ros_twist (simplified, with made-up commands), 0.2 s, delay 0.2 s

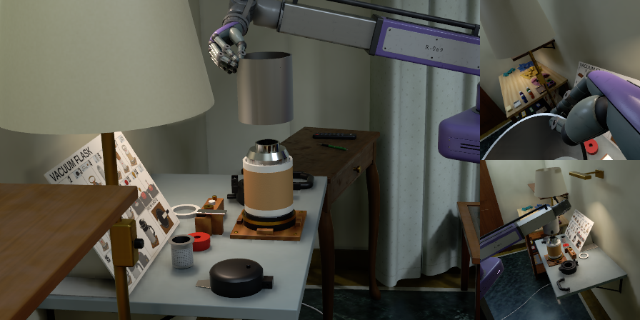R 446 599 426, -77 28 -57, 34 94 0, 0, tips 15 41 121, 21 54 121, 6 53 123, -12 49 120, -28 52 106. Base. Camera -707 1891 694, 64 -71 -28, -75 -66 -4

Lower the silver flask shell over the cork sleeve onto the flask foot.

twist: {linear: {x: 0.004, y: -0.002, z: -0.077}, angular: {x: 0.03, y: 0.02, z: 0.13}}
gripper: {position: 0.000}
thumb: {thumb_x: 0.000, thumb_y: 0.000, thumb_z: 0.000}
index: {index_x: 0.000, index_y: 0.000, index_z: 0.000}
middle: {middle_x: 0.000, middle_y: 0.000, middle_z: 0.000}
ring: {ring_x: 0.000, ring_y: 0.000, ring_z: 0.000}
little: {little_x: 0.000, little_y: 0.000, little_z: 0.000}
cmd_vel: {linear: {x: 0.000, y: 0.000}, angular: {z: 0.00}}
